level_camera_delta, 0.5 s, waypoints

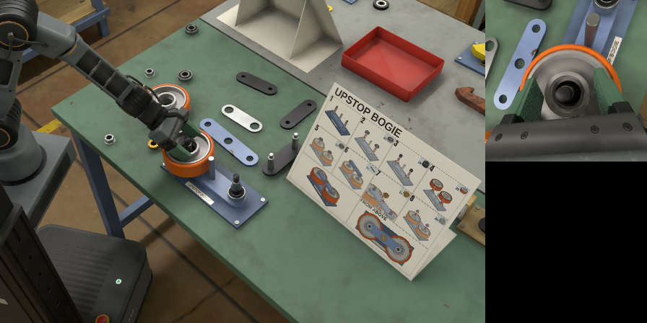R -147 1130 981, 69 71 -17, -25 0 -97, 71. Base. Camera 1229, 0 78 63, 100 0 0

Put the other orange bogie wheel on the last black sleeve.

R500482502500499499501 B500500500
